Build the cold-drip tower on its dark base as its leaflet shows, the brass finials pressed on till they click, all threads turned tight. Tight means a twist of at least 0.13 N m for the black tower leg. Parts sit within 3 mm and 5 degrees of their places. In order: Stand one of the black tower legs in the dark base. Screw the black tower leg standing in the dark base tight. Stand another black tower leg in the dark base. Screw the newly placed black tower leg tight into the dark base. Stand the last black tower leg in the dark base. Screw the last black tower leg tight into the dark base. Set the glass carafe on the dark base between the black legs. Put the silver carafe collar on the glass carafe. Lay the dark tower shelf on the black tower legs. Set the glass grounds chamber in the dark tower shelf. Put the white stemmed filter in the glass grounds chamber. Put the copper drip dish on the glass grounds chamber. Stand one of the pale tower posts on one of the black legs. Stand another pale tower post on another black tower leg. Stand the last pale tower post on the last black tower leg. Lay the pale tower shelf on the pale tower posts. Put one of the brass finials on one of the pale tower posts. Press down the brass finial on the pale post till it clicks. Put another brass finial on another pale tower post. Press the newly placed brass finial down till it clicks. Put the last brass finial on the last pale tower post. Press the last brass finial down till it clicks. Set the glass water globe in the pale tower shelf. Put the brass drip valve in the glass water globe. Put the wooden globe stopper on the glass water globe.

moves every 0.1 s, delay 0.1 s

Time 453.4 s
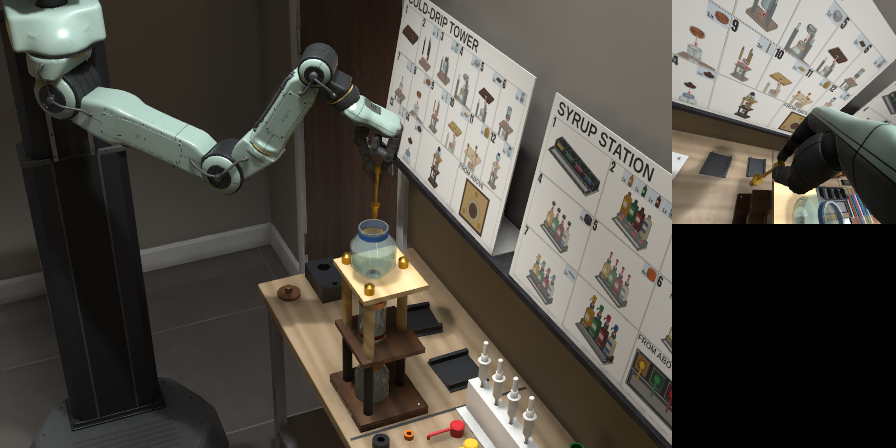C532 R520747710499600500600501496001t520541648i522569650m508554576r486552567e439759726

R502458466
R500460465
R498462462
R496465460
R494471457
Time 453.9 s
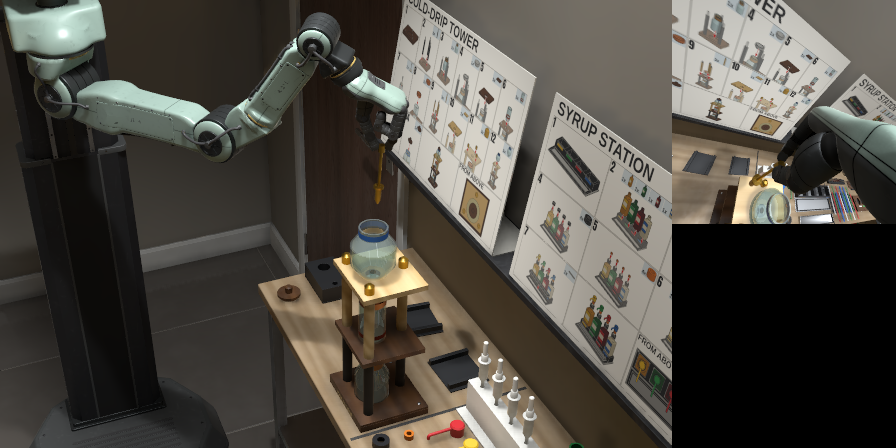C532 R520725690499600500600501496001t520541648i522569650m508554576r486552567e439733714

R492479457
R491493462
R492505471
R495512483
R498513493
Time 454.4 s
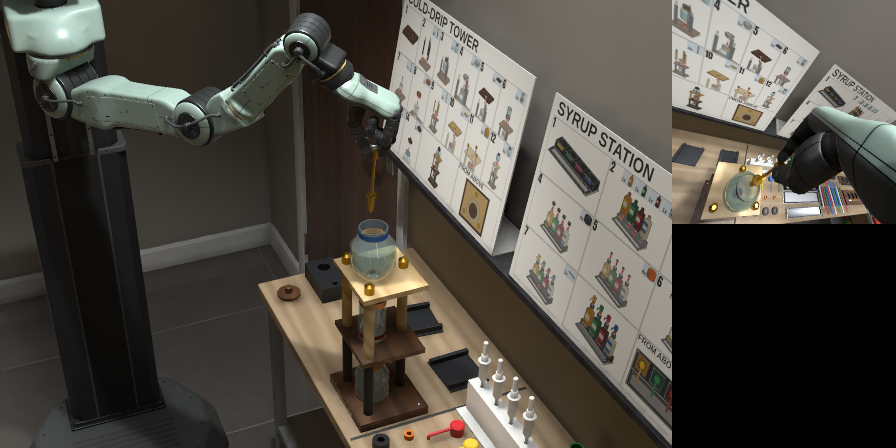C532 R516720670500600500600500496001t520541648i522569650m508554576r486552567e432718704

R500508499
hold
hold
hold
hold
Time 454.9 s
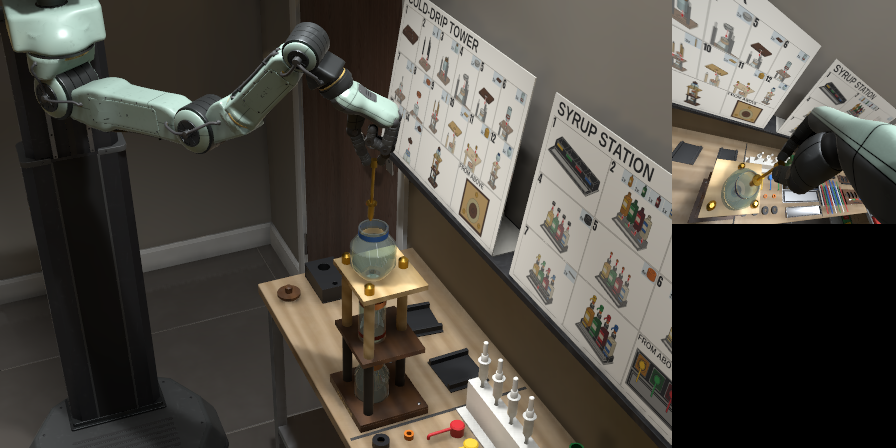C532 R516723669500600500600500496001t520541648i522569650m508554576r486552567e432721703

hold
hold
R501506500
R503512500
R504518500
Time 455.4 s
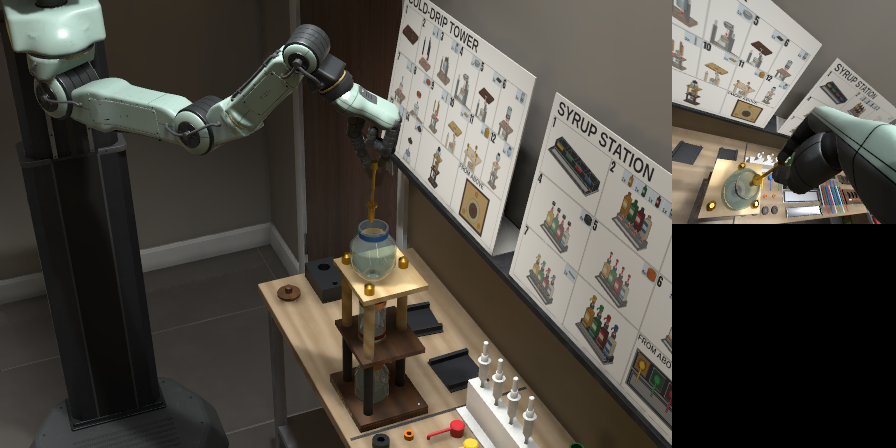C532 R516725669500600500600500496001t520541648i522569650m508554576r486552567e432722703

R503522499
R501527499
R500529500
R499530500
R500530500
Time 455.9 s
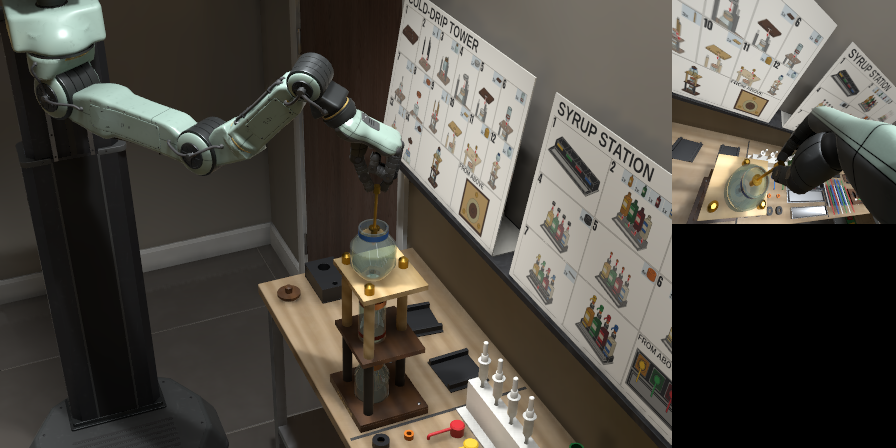C532 R517739669500600500600500496001t520541648i522569650m508554576r486552567e432734703

R500528500t502510498
R500525500
R499519500
R499513500
R499510500
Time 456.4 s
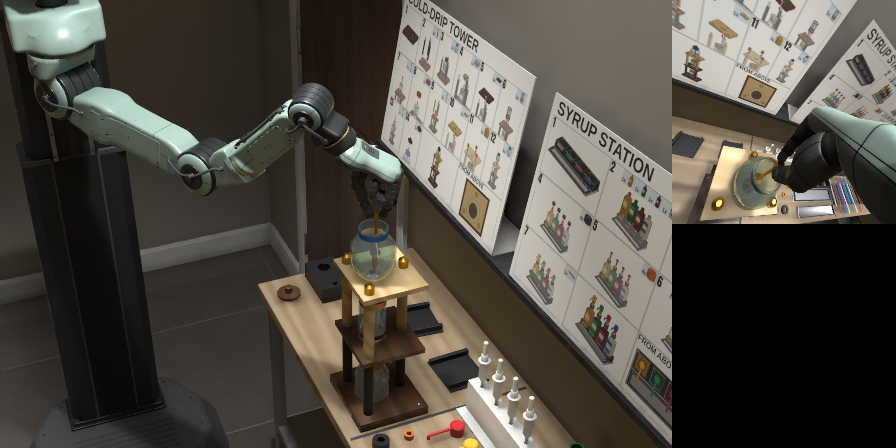C532 R517752669500600500600500496001t520541649i522569650m508554576r486552567e430747704

R499511500
R499511500
R498510500
R497509500
R497508500
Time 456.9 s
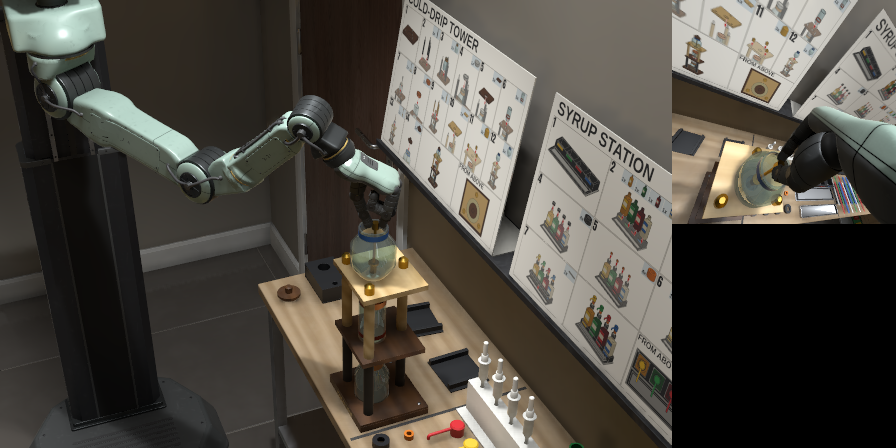C532 R517758669500600500600500496001t520541649i522569650m508554576r486552567e429752704

R498505501
hold
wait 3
Rt501505498i501495498
Rt500501500i500499500
R500500500t500499500i500501500
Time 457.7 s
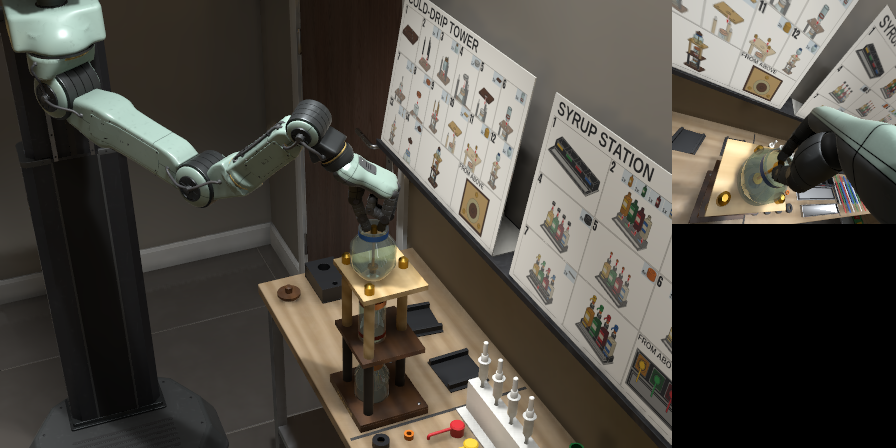C532 R516760669500600500600500496002t520541649i522569650m508554576r486552567e429754705

hold
Rt500499500i500501500
Rt500499500
Rt500497500i499505500m500500502r500499502
Rm500498503r500498503
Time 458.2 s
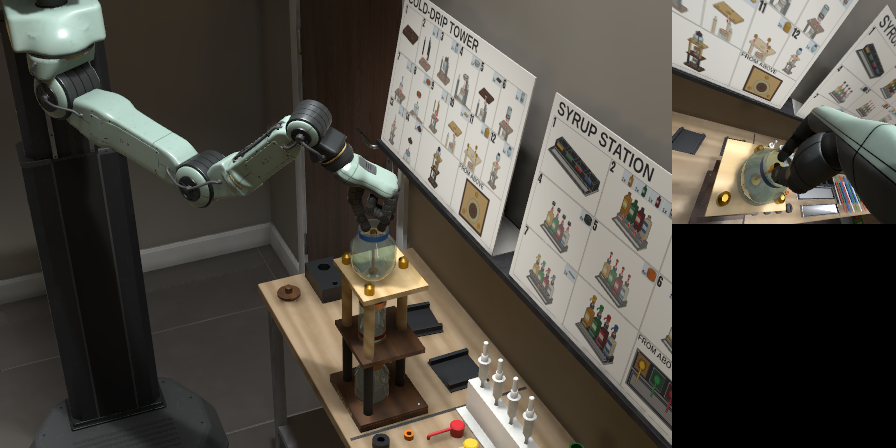C532 R516760669500600500600500496004t520540649i522571651m508554576r486552567e429754705

Ri499505500
Rt500497500i499506500m500500502
Rt500496500m500500501r500500501
Ri499506501
Rt500495501i499507502
Rt500501500i500503500m499499510r501498509
Rt500505499i500498499m499499508r501498507
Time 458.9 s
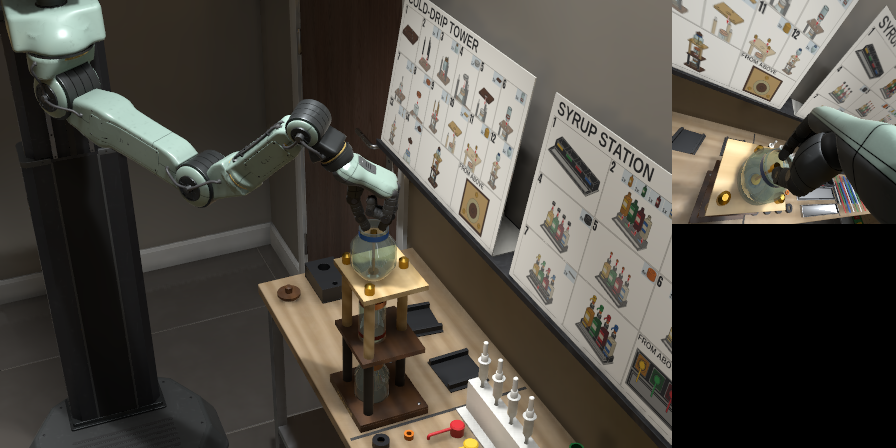C532 R516760669500600500600500496004t520540648i521573649m509553579r486550571e429754704

Rt501508498i501494498m500500502r500500501
Rm500500496r500500497
Rt500505499
R499498500t499489502i499509502m500500503r500499505
R499490500t499484503i498513503r500500506
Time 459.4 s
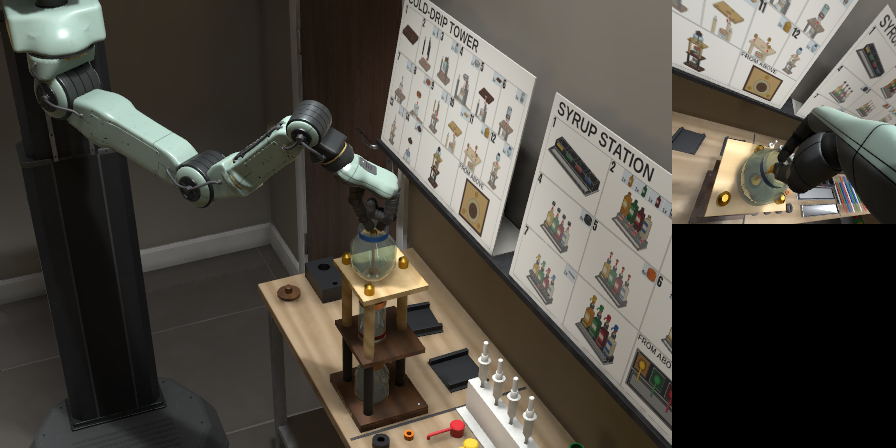C532 R516761669500600500600500496000t521547646i522567648m508552583r487549574e429754705

R500482500t499484502i498514502m500500503r500500505
R500478503m500500503
R500478509500499500500i499503500
R498487520500497500500m500500503
R496500531500496500500
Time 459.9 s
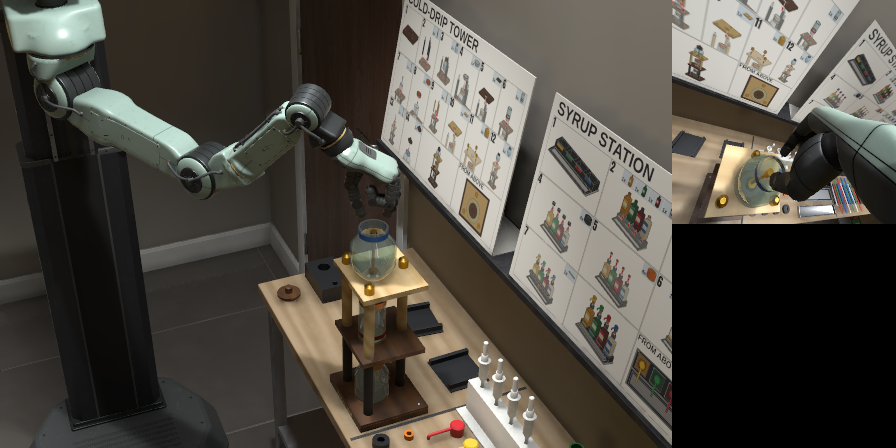C532 R516752671500600500600500497017t519531648i520582650m508552588r487548580e430748704

R493515539501495500500m500501501
R490526543501494501500
R487533541500495501500
R485536539501495501500
R484538537501495501500
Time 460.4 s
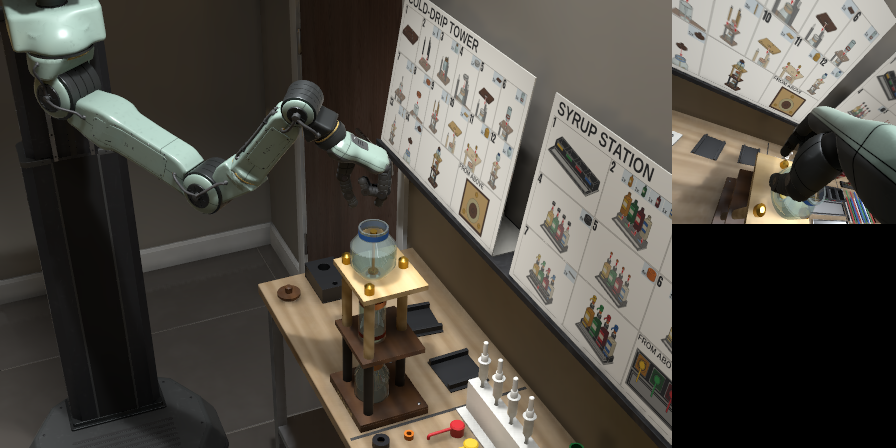C532 R512760691501600499600499506018t519530648i520583650m508553589r487548580e430766714

R483539535501495501500
R482540534501495501500
R482540534500495501500
R482541533500496501500
R481541532501496501500
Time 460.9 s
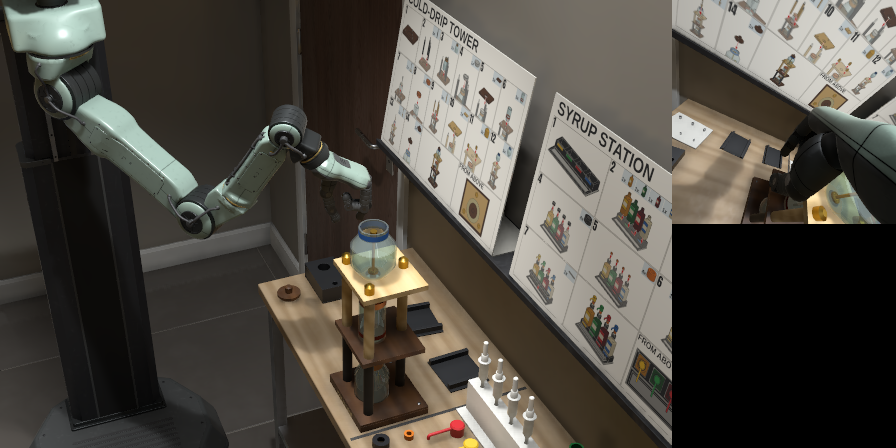C532 R502781711500600500599500515018t519530648i520582650m508553590r487548580e422789726

R480541531501496501500
R480541530500496500500
R480541530500496500500
R480540530500496501500
R480540529500496501500
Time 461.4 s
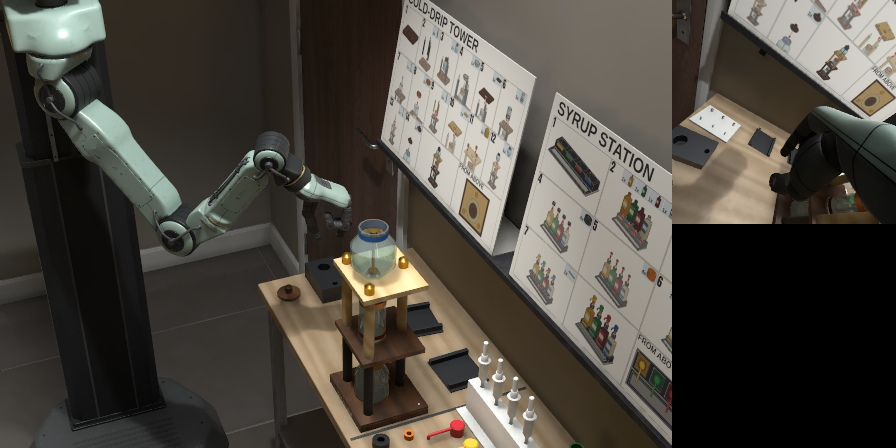C532 R491804728501600499598499522018t519530648i520582650m508553590r487548580e406808738

R479541530501496500500
R479540530501496500500
R479540529500496500500
R479540529500496500500
R479540530500497500500
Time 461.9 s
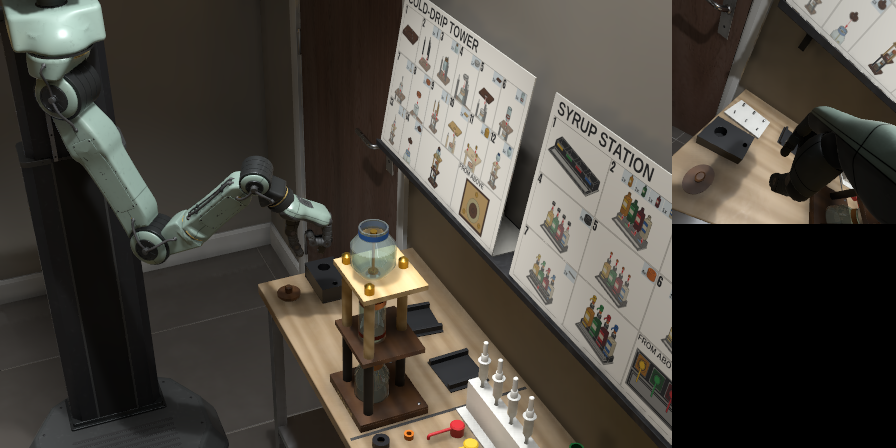C532 R480827745500600499596500530018t519530649i520582650m508553590r487548580e386822750

R479539530500497500500
R479538529501496500500
R482533526501497500500
R487528521501498500500
R491520514500498500500
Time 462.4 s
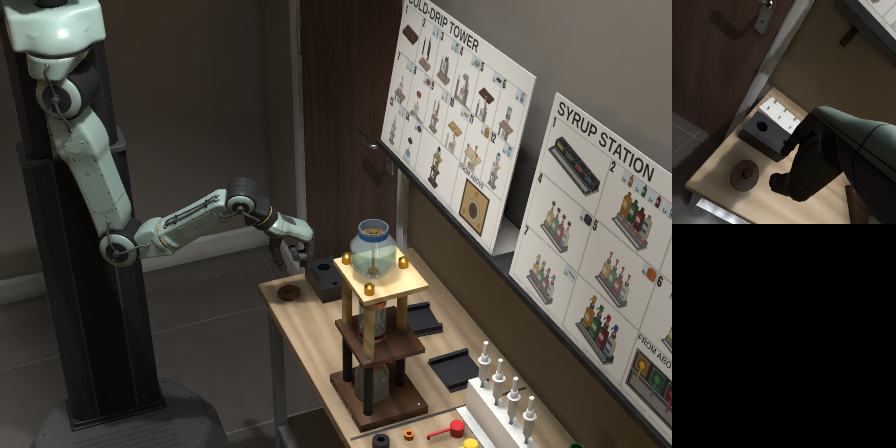C532 R469848761500600499594500535018t519530649i520582650m508553590r487548580e366828758

R495513508
R498506504
R499502501
hold
hold
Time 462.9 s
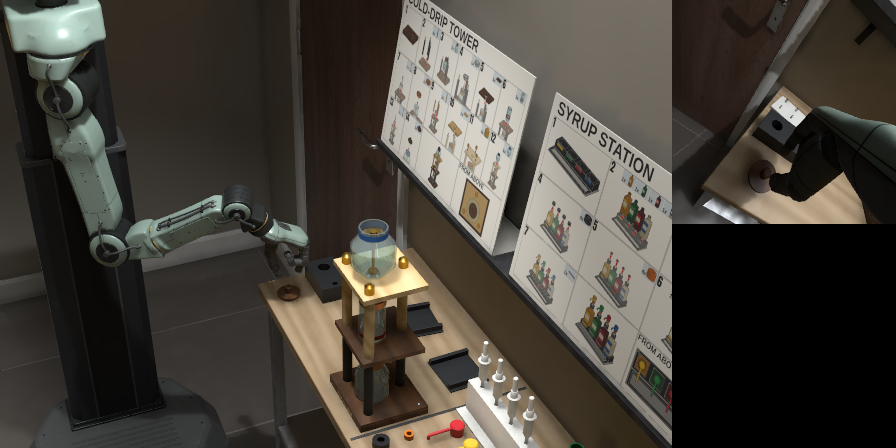C532 R466854765500600499593500537018t519530649i520582650m508553590r487548580e360829759

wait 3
R500509500
R500517500
R500522500
R500521500
R500518500
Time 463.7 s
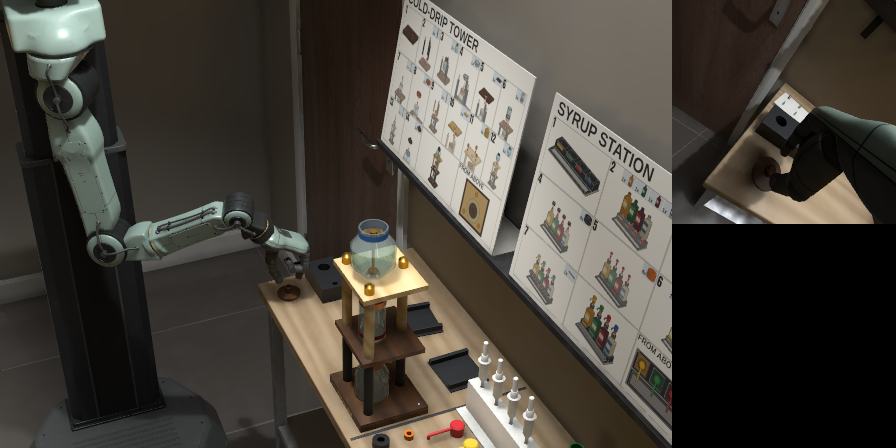C532 R466861765500600500593500537018t519530649i520582650m508553590r487548580e359829759

R499514500
R499508500
hold
hold
Rt500501500i500498500
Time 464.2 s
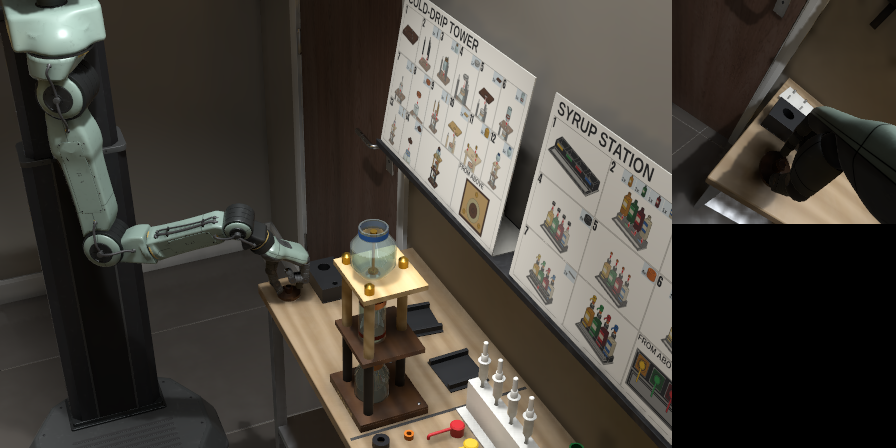C532 R466867765500600499593500537018t519530649i520582650m508553590r487548580e357829760

Rt500505500i501494500
hold
Rt500504500i501494500
Rt500504500i500494500
Ri500495500
Rt500504500i501494500
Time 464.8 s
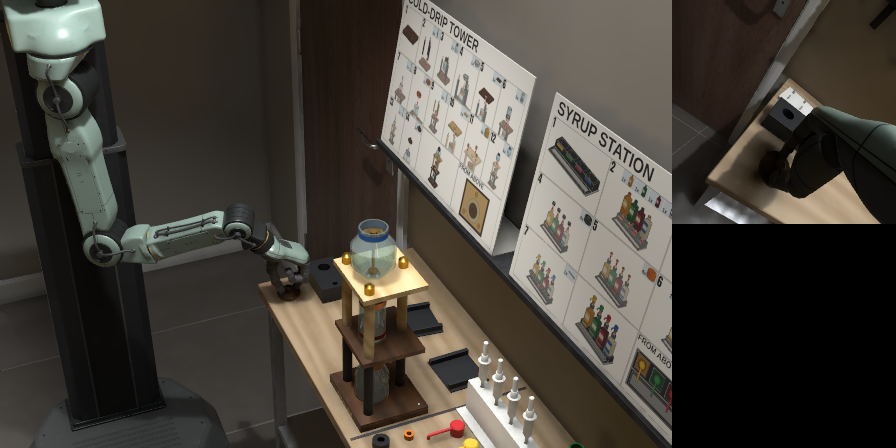C532 R466867765500600499593500537010t520535649i521575650m508553590r487548580e356829760

Rt500499500i500498500
Rt500503499i501495498m500500499r500500499
Rt500508498i501492497m500499496r500500497
Rt501511497i502490497r500500496
Ri501492497m500500496
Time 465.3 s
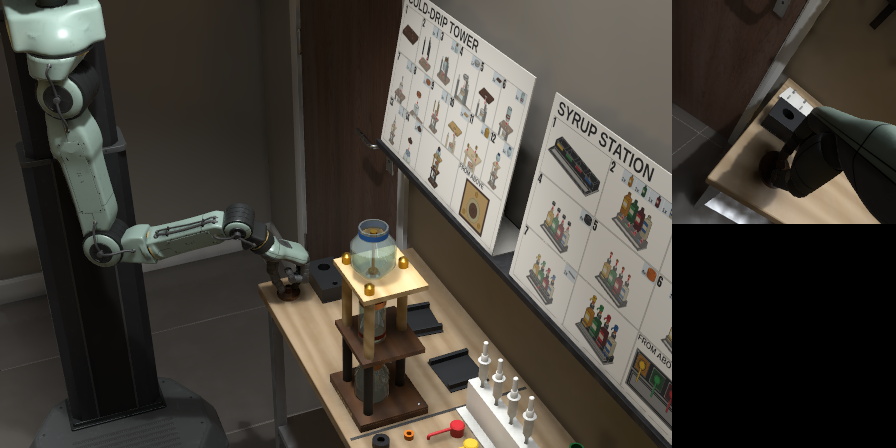C532 R466867765500600499593500537007t519536649i521571650m508553588r487548579e356829760

Rt501510497i501491497m500500496r500500497
Rm500500496r500500497
Rt501509498m500500496r500500497
R500499500m500500496r500501497
R500492500m500500496r500501497
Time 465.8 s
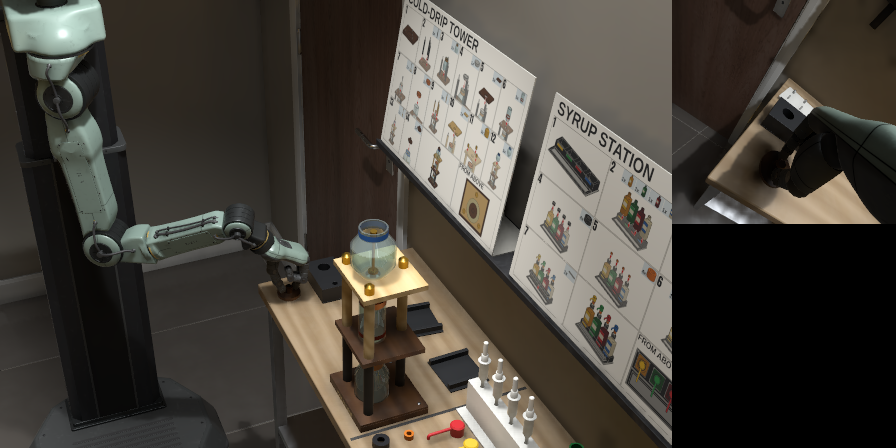C532 R466867765500600499593500537005t520538648i521571650m508552582r487548573e356829760

R501482499
R503472494m500501497r500501497
R506465489
R512461482501501501500
R517459477m500501499r500501498
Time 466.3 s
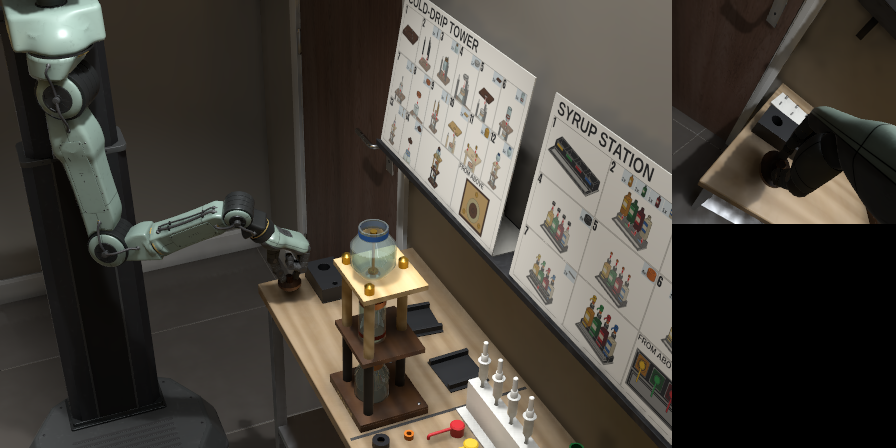C532 R467855763501600499593499537006t519538648i521571650m508553577r487550569e361829759

R521458475500501500500
R523458475499502500500
R524458476500503501500
R524458477
R524458477500502500500
